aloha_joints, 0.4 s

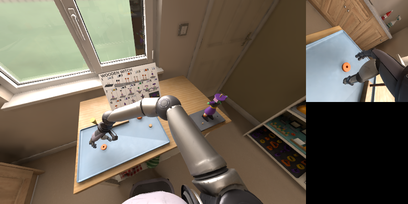R joints 95 -8 61 76 -45 -33 -46, 373 248 68, -5 -1 -100, -25 97 0, 70, tips 12 -2 105, 20 80 105, 5 81 106, -8 34 55. Torso joints 768. Base. Head -7 49. Camera 129 -10 658, 66 -8 -75, -13 -99 0
[1.662, -0.144, 1.062, 1.328, -0.780, -0.580, -0.804, 0.87, 0.012, -0.002, 0.105, 0.020, 0.080, 0.105, 0.005, 0.081, 0.106, -0.008, 0.034, 0.055, 0.768, 0.000, 0.000, 0.000, -0.128, 0.848]

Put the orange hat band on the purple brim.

[1.599, -0.194, 1.056, 1.243, -0.781, -0.594, -0.845, 0.87, 0.012, -0.002, 0.105, 0.020, 0.080, 0.105, 0.005, 0.081, 0.106, -0.008, 0.034, 0.056, 0.768, 0.000, 0.000, 0.000, -0.129, 0.848]
